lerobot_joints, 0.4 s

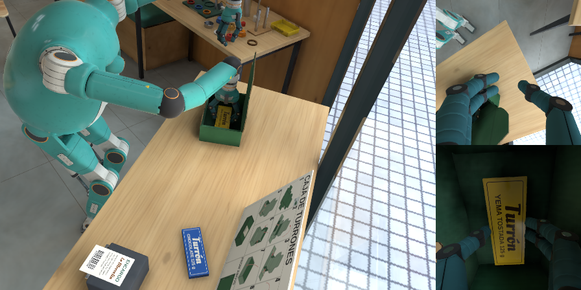R joints 103 29 -66 68 79 -92 62, 575 -5 38, 0 0 -100, 100 -2 0, 51, tips 0 -35 145, 12 33 147, -12 32 147. L joints 111 71 -63 87 99 -104 -93, 552 269 224, 0 0 -100, 73 69 0, 30, tips 0 24 145, 12 -23 147, -12 -23 146. Torso joints 397. Base. Camera 559 -1100 959, 0 71 -70, 99 9 10
{"right_j1.pos": 102.8, "right_j2.pos": 29.0, "right_j3.pos": -66.3, "right_j4.pos": 68.5, "right_j5.pos": 79.5, "right_j6.pos": -91.9, "right_j7.pos": 61.5, "right_grip.pos": 40, "right_thumb_x.pos": 0.0, "right_thumb_y.pos": -35.4, "right_thumb_z.pos": 145.3, "right_index_x.pos": 11.5, "right_index_y.pos": 32.5, "right_index_z.pos": 146.7, "right_middle_x.pos": -11.5, "right_middle_y.pos": 32.4, "right_middle_z.pos": 146.7, "left_j1.pos": 110.9, "left_j2.pos": 71.4, "left_j3.pos": -63.0, "left_j4.pos": 87.1, "left_j5.pos": 99.4, "left_j6.pos": -104.2, "left_j7.pos": -93.5, "left_grip.pos": 24, "left_thumb_x.pos": 0.0, "left_thumb_y.pos": 23.9, "left_thumb_z.pos": 145.4, "left_index_x.pos": 11.5, "left_index_y.pos": -22.6, "left_index_z.pos": 146.7, "left_middle_x.pos": -11.5, "left_middle_y.pos": -23.1, "left_middle_z.pos": 146.5, "t1.pos": 396.6, "forward.pos": 0.0, "left.pos": 0.0, "turn_left.pos": 0.0}

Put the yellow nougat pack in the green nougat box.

{"right_j1.pos": 102.9, "right_j2.pos": 29.0, "right_j3.pos": -66.2, "right_j4.pos": 68.6, "right_j5.pos": 79.5, "right_j6.pos": -92.0, "right_j7.pos": 61.6, "right_grip.pos": 42, "right_thumb_x.pos": 0.0, "right_thumb_y.pos": -37.3, "right_thumb_z.pos": 145.4, "right_index_x.pos": 11.5, "right_index_y.pos": 34.1, "right_index_z.pos": 146.7, "right_middle_x.pos": -11.5, "right_middle_y.pos": 34.0, "right_middle_z.pos": 146.7, "left_j1.pos": 110.9, "left_j2.pos": 71.4, "left_j3.pos": -63.0, "left_j4.pos": 87.1, "left_j5.pos": 99.4, "left_j6.pos": -104.2, "left_j7.pos": -93.5, "left_grip.pos": 24, "left_thumb_x.pos": 0.0, "left_thumb_y.pos": 23.9, "left_thumb_z.pos": 145.9, "left_index_x.pos": 11.5, "left_index_y.pos": -22.9, "left_index_z.pos": 146.8, "left_middle_x.pos": -11.5, "left_middle_y.pos": -23.6, "left_middle_z.pos": 146.8, "t1.pos": 396.6, "forward.pos": -0.1, "left.pos": 0.1, "turn_left.pos": 0.0}
